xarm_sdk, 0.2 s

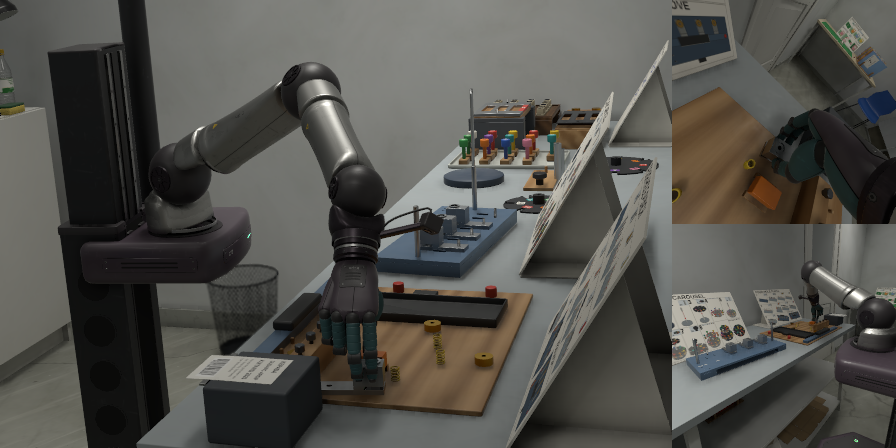R 493 -548 44, 0 0 -100, 3 -100 0, 25, tips 15 27 124, 24 67 125, 6 68 125, -10 40 66, -21 40 59. Base. Camera 717 -1793 568, -19 95 -25, 98 18 -6
arm.set_servo_cartesian([492.5, -548.2, 44.2, -179.9, -0.1, 1.9])
arm.set_gripper_position(222)
arm.move_thumb(14.9, 27.3, 124.4)
arm.move_index(23.9, 67.1, 125.2)
arm.move_middle(6.2, 67.6, 124.8)
arm.move_ring(-9.6, 40.2, 65.8)
arm.move_little(-21.0, 39.5, 59.1)
base.move(0.0, 0.0, 0.0)

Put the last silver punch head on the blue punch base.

arm.set_servo_cartesian([492.6, -548.2, 44.2, -179.9, -0.1, 1.9])
arm.set_gripper_position(67)
arm.move_thumb(17.9, 54.5, 114.4)
arm.move_index(21.9, 54.0, 121.3)
arm.move_middle(5.8, 54.6, 120.3)
arm.move_ring(-9.6, 40.2, 63.3)
arm.move_little(-21.0, 39.5, 57.1)
